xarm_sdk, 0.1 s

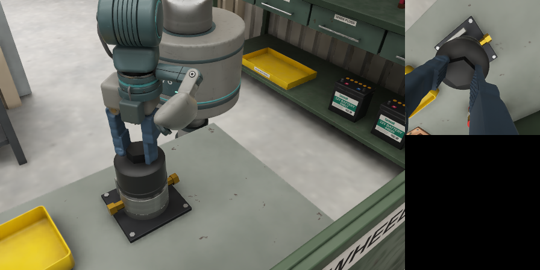R 594 163 147, 0 0 -100, -7 100 0, 38. Base. Camera 998 423 567, -73 -28 -62, -36 93 1
arm.set_servo_cartesian([593.9, 162.8, 146.7, -180.0, 0.1, -176.0])
arm.set_gripper_position(360)
base.move(0.0, 0.0, 0.0)

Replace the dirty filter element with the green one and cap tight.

arm.set_servo_cartesian([584.9, 159.3, 147.3, -180.0, -0.5, -148.5])
arm.set_gripper_position(0)
